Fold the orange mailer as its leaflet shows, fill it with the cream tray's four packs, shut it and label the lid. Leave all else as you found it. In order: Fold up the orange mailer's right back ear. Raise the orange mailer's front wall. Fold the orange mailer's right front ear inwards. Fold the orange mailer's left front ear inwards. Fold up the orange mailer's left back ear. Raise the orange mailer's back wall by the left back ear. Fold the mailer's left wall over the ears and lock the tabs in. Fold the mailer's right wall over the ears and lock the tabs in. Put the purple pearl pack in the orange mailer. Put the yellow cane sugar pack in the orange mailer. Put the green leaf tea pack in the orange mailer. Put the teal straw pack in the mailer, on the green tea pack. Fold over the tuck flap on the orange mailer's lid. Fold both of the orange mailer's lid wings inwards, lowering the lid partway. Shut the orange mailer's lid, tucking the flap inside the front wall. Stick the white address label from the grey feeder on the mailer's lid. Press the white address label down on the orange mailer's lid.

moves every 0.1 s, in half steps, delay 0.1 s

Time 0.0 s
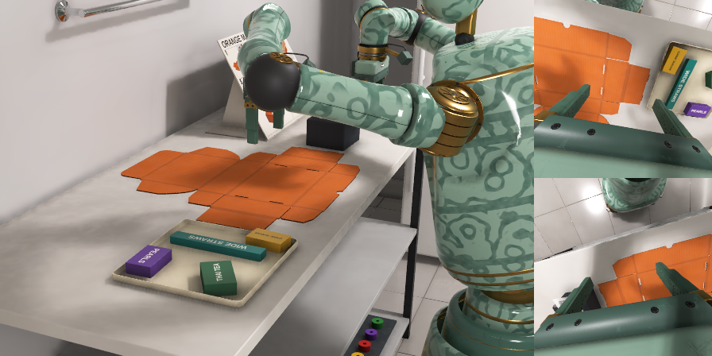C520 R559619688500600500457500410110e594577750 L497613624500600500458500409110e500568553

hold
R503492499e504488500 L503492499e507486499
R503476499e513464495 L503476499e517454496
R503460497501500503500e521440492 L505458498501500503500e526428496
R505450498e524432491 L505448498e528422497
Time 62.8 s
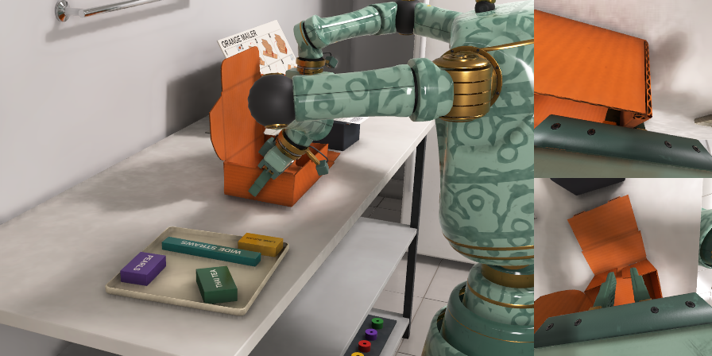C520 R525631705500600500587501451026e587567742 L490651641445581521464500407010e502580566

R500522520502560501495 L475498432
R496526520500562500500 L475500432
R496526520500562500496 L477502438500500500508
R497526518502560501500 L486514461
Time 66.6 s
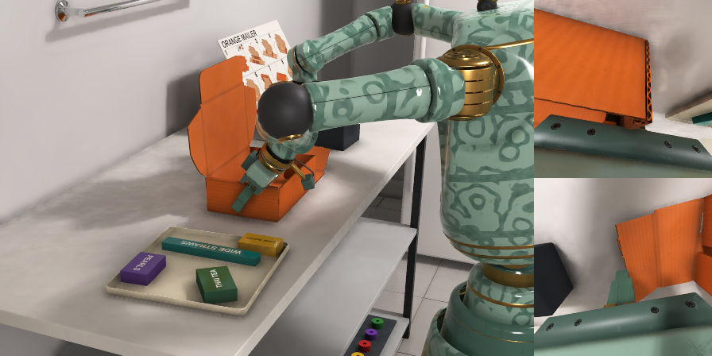C520 R522646713500600500463500407000e585568740 L483652622447582520464500407010e505578545

R488498467475500509500
R489508469471500511500
R490496478466498518500
R489480484464498522500
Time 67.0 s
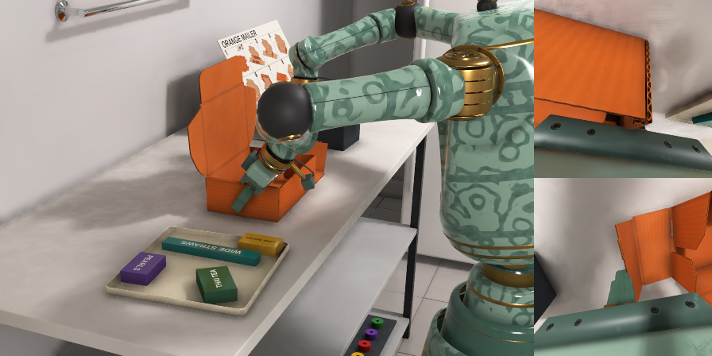C520 R520645707493598483464482409000e588571742 L483652622447582520464500407010e505578545

R488468482473498523500
R484464476488498523500
R479460467504498521500
R477460462517502521500
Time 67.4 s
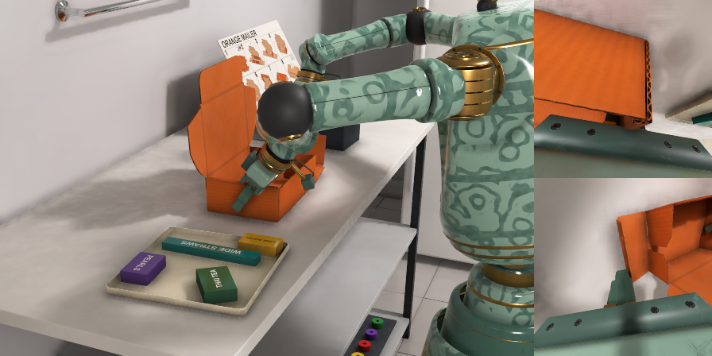C520 R517639703477591466470460413000e596575747 L483652622447582520464500407010e505578545

R474462449533506521500
R472464440544510519500
R471472431544512515500
R471484426538512512520
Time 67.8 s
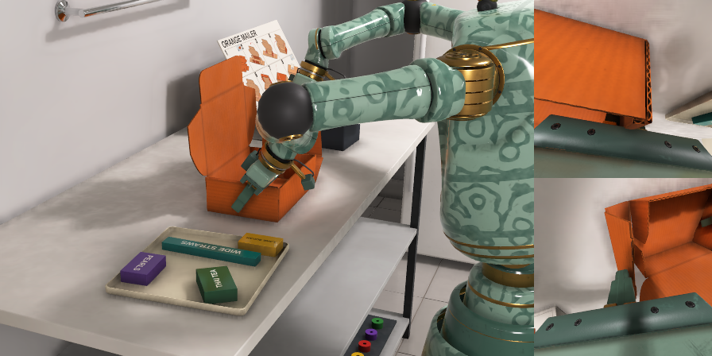C520 R512631693462592488472476407000e589566742 L483652622447582520464500407010e505578545

R474502428535512511500
R478516436530512511540
R484526461520508513540
R493534486512504514534e477510473
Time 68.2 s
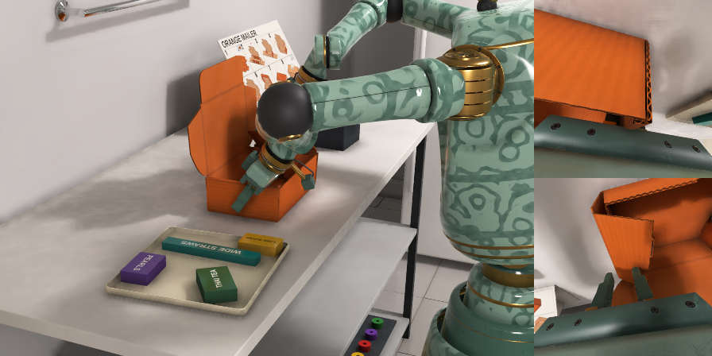C520 R506629678453587515465498406041e572558725 L483652622447582520464500407010e505578545

R499540502506500511500 Le498510504
R500544504505500509484
R500544500
R497544492500500500488
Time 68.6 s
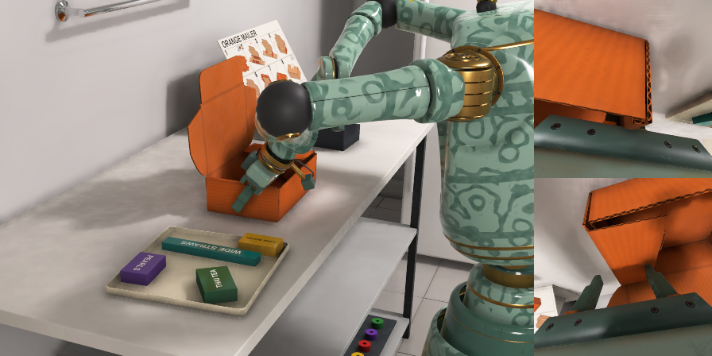C520 R505637677445581522463500407060e568562722 L483652622447582520464500407010e505578545

R495544491
R496546494500500500490
R499540502
R501536503499498497490
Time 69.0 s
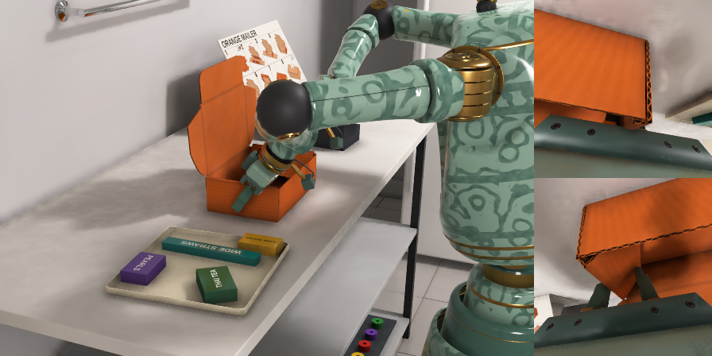C520 R505646676445580522463500407040e566569720 L483652622447582520464500407010e505578545

R500524509499498497487
R502514510498500499490 L500520500
R503508512498500499472
R504504515
